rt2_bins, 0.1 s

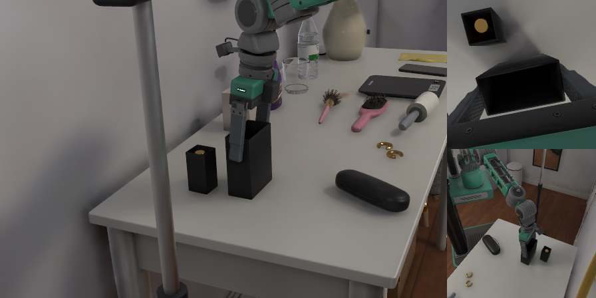R 261 -624 95, 10 -10 -99, -73 -68 0, 99. Camera 642 393 547, -28 -88 -39, -94 33 -5

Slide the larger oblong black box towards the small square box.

0 128 128 128 128 128 128 0
